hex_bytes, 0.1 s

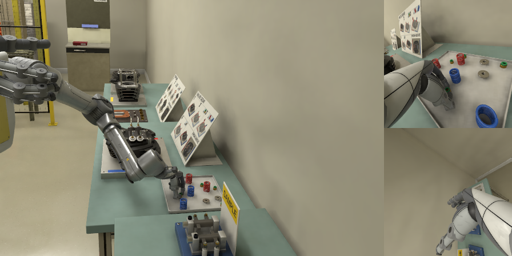R -237 117 611, 91 5 41, 36 40 -84, 104, tips 9 -10 133, 25 112 135, 7 113 135, -11 113 131. L -7 781 1318, 31 95 -8, -36 3 -93, 3, tips 17 -37 122, 18 -65 124, 7 -47 76, -11 -44 68. Base. Camera 790, 2 35 94, 100 -5 0

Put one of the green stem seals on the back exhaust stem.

800800800800800800000800800800800800800800800800800800800800800800800800800FF5800800800800800800800800800800800800800800800
